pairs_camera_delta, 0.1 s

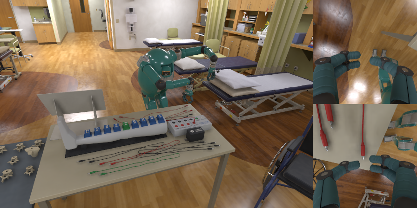R 313 -16 1826, -3 86 51, -62 -41 67, 19, tips 0 -19 129, 12 17 131, -12 18 131. L 572 -253 1934, -2 87 49, -74 32 -59, 18, tips 0 18 129, 12 -17 131, -12 -17 131. Base. Camera 912, 2 -87 -49

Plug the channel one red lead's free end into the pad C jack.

R: position x=-4 y=+11 z=+0 rotation rx=+0.0 ry=+0.4 rz=+0.2 grip=+1 thumb thumb_x=+0 thumb_y=+0 thumb_z=+0 index index_x=+0 index_y=+0 index_z=+0 middle middle_x=+0 middle_y=+0 middle_z=+0 | L: position x=+0 y=+0 z=+0 grip=+1 thumb thumb_x=+0 thumb_y=+0 thumb_z=+0 index index_x=+0 index_y=+0 index_z=+0 middle middle_x=+0 middle_y=+0 middle_z=+0
